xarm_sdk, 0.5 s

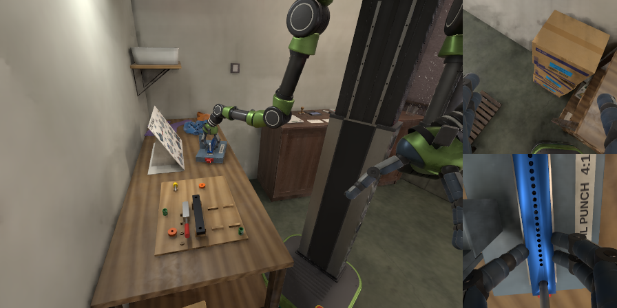R 164 -691 71, -7 -2 -100, -67 74 3, 23, tips 0 -21 144, 12 20 146, -12 20 146. L 502 239 382, 64 0 -77, 0 -100 0, 126, tips 0 75 145, 12 -74 147, -12 -74 147. Base. Camera 889 239 618, -62 -64 -45, -73 69 2
right.set_servo_cartesian([164.1, -691.1, 70.6, 178.4, -3.6, -137.9])
right.set_gripper_position(158)
right.move_thumb(0.0, -20.5, 144.1)
right.move_index(11.5, 20.1, 146.3)
right.move_middle(-11.5, 20.0, 145.9)
left.set_servo_cartesian([501.8, 239.3, 381.9, -179.8, -39.6, 0.0])
left.set_gripper_position(850)
left.move_thumb(0.0, 75.2, 145.4)
left.move_index(11.5, -74.1, 146.5)
left.move_middle(-11.5, -74.1, 146.5)
base.move(0.0, 0.0, 0.0)

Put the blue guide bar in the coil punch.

right.set_servo_cartesian([164.1, -691.9, 70.8, 178.3, -3.6, -137.9])
right.set_gripper_position(226)
right.move_thumb(0.0, -25.9, 144.7)
right.move_index(11.5, 26.1, 146.7)
right.move_middle(-11.5, 25.9, 146.2)
left.set_servo_cartesian([501.8, 239.5, 381.9, -179.8, -39.6, 0.0])
base.move(0.1, 0.0, 0.0)
